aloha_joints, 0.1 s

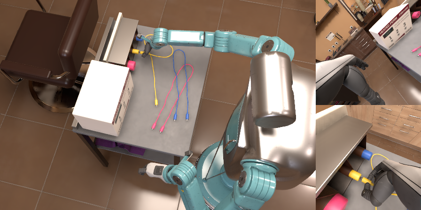R joints 42 29 -29 65 27 -73 114, 602 -347 51, 40 46 -79, 2 -87 -50, 1, tips 17 35 105, 18 58 109, 6 46 62. L joints 19 30 -10 144 26 -113 32, 377 242 229, -2 0 -100, -100 0 2, 96, tips 15 12 123, 21 -106 124, 4 -106 125. Torso joints 389. Base. Camera 256 496 1655, 12 -35 -93, -97 -24 -4
[0.327, 0.526, -0.170, 2.510, 0.449, -1.979, 0.562, 1.00, 0.015, 0.012, 0.123, 0.021, -0.106, 0.124, 0.004, -0.106, 0.125, 0.726, 0.507, -0.507, 1.128, 0.466, -1.278, 1.993, 0.01, 0.017, 0.035, 0.105, 0.018, 0.058, 0.109, 0.006, 0.046, 0.062, 0.389, 0.000, 0.000, 0.000]

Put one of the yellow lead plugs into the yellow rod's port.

[0.327, 0.526, -0.170, 2.508, 0.449, -1.978, 0.561, 1.00, 0.015, 0.012, 0.123, 0.021, -0.106, 0.124, 0.004, -0.106, 0.125, 0.748, 0.491, -0.513, 1.093, 0.460, -1.269, 1.985, 0.00, 0.019, 0.048, 0.099, 0.021, 0.044, 0.100, 0.006, 0.046, 0.062, 0.389, 0.000, 0.000, 0.000]
